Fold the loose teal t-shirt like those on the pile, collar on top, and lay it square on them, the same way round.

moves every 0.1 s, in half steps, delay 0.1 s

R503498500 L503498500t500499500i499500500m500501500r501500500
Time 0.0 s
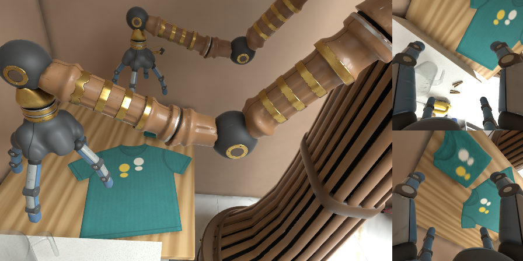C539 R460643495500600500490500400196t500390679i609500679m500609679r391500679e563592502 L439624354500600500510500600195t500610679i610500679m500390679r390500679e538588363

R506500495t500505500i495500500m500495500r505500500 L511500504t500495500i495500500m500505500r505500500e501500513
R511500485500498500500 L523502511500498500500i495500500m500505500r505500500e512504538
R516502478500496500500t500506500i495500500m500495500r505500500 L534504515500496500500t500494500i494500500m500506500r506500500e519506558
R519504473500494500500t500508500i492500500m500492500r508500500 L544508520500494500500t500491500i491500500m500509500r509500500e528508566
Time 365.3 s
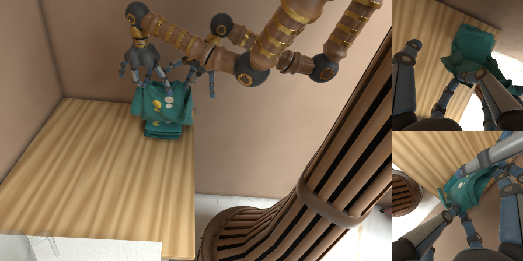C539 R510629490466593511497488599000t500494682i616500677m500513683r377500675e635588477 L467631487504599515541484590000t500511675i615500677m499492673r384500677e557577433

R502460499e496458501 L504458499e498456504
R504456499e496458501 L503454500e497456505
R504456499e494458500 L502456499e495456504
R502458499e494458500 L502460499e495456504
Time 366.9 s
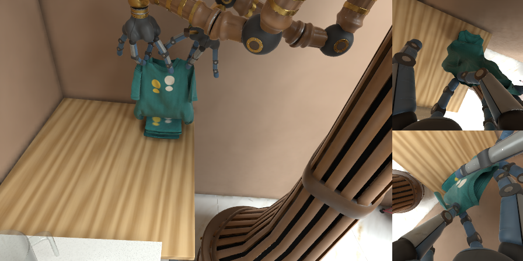C539 R510606490466593511497488599000t500494682i616500677m500513683r377500675e636564477 L467608488504599515541484590000t500511675i615500677m499492673r384500677e557553432

hold
hold
hold
hold
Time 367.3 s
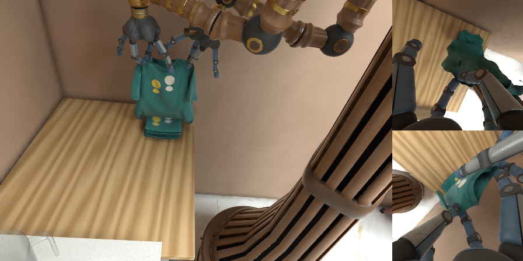C539 R510606490466593511497488599000t500494682i616500677m500513683r377500675e636564477 L467608487504599515541484590000t500511675i615500677m499492673r384500677e557553432

R503488497 L503488497503500500500
R502480496 L503478495
R502474493497500500500 L503474492506500500500
R502472493 L503472492
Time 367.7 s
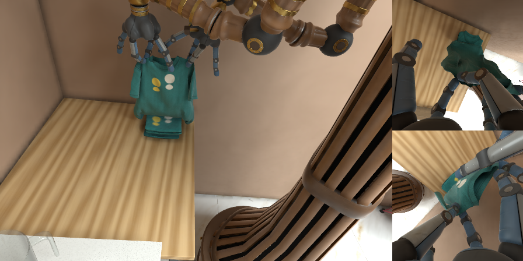C539 R510603489466593510497489599000t500494682i616500677m500513683r377500675e635564477 L467605487504598518541482589000t500511675i615500677m499492673r384500677e558554431

R502470493 L502470490504500499500
R502470490497500500500 L502468490506500500500
R501468489 L501468486506500500500
R502468487497500500500 L502470485506500500500
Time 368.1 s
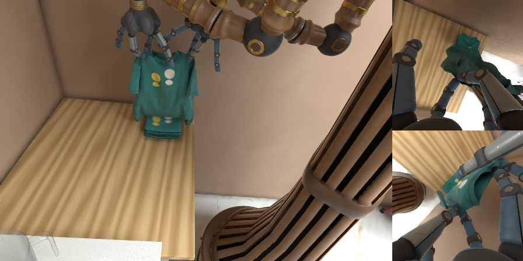C539 R510597487466594508497490599000t500494682i616500677m500513683r377500675e633564477 L467599485504598521541479589000t500511675i615500677m499492673r384500677e558554430

R500470484 L502470485507500499500
R501472483497500500500 L504472483507500499500
R503474482497498500500 L503474479506500500500
R503476482497498500500 L503476479506500500500
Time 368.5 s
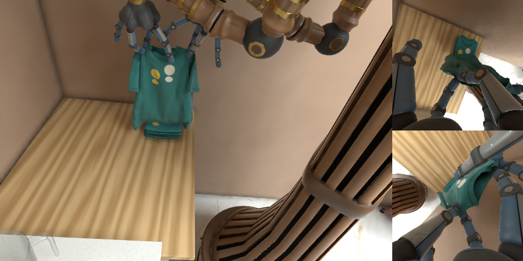C539 R510591483466594506497492600000t500494682i616500677m500513683r377500675e631564477 L467593481504596526541474588000t500511675i615500677m499492673r384500677e558555428

R501478480497500500500 L504480478507500499500
R501482477494500500500 L504482478507500499500
R502484475494500500500 L504482475506500500500
R502484475494500500500 L505484472506500500500
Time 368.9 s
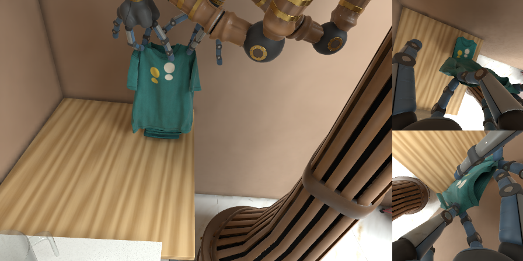C539 R509587479466594503496495600000t500494682i616500677m500513683r377500675e629563477 L467589476504595531541470586000t500511675i615500677m499492673r384500677e559556425

R503484473 L503486470507500499500
R506486473496500501500 L503486470507500499500
R506488473494500500500 L503488470506500500500
R506490473 L505492472506500500500
